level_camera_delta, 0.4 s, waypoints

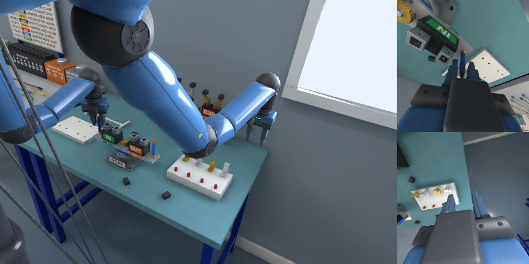R 264 537 813, 6 99 11, 88 0 -47, 42. L -369 640 994, -1 98 21, -100 0 -4, 25. Base. Camera 779, 5 55 84, 100 -10 0

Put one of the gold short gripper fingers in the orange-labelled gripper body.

R370569557504500498500 L493439490492490498500 B500500500
